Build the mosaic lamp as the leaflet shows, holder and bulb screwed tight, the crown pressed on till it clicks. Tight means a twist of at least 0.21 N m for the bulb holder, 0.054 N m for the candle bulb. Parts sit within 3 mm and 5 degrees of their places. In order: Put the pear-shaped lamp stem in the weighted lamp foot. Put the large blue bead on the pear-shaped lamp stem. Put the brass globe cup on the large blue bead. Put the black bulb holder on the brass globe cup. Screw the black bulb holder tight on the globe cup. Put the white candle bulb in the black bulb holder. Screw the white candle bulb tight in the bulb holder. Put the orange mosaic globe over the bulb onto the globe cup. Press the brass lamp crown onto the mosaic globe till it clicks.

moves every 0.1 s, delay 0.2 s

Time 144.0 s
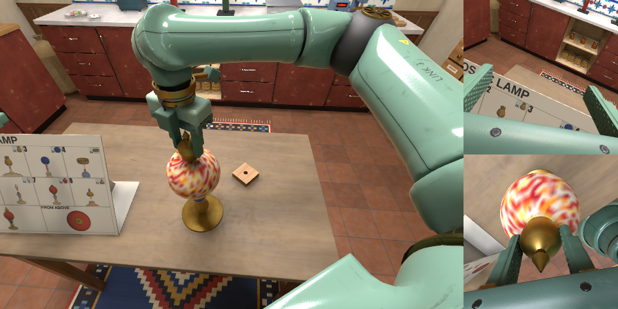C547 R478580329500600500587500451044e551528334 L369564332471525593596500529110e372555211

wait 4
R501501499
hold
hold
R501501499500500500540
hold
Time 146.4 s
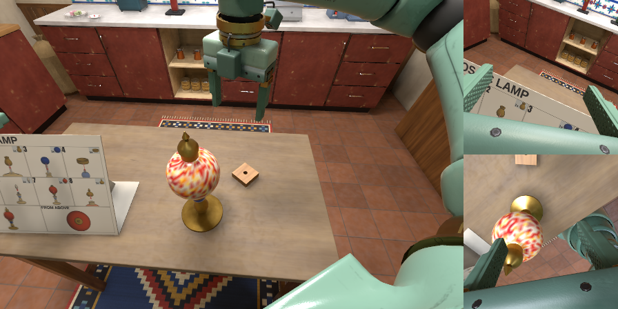C547 R504559336499600500587501451084e576517330 L369563333472525593596500529110e371555211

hold
hold
hold
hold
hold
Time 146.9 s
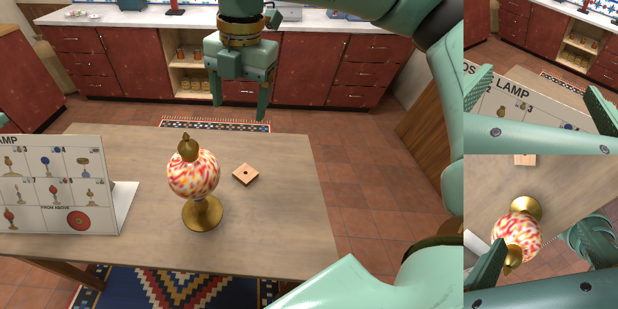C547 R505560336500600500587500451084e576517330 L369564333471525593596500529110e372555211

hold
hold
hold
hold
hold
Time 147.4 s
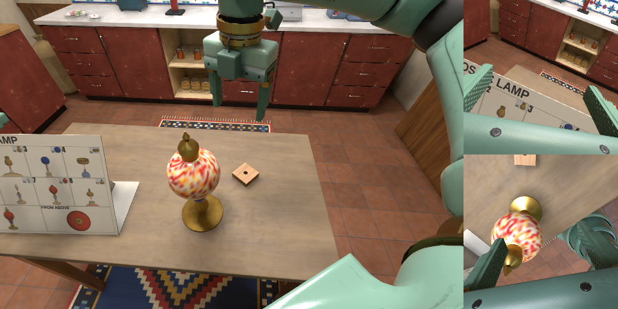C547 R505560336500600500587500451084e576517330 L369564333471525593596500529110e372555211

hold
hold
hold
hold
hold
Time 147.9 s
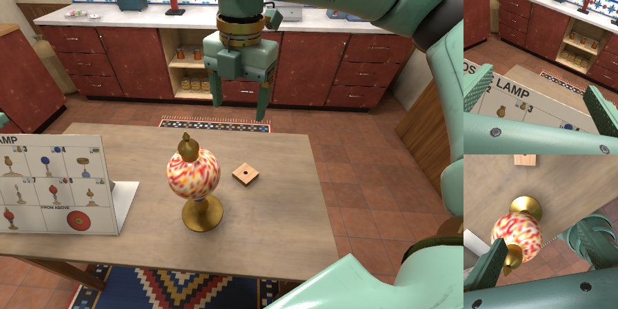C547 R505560336500600500587500451084e576517330 L369564333471525593596500529110e372555211

done
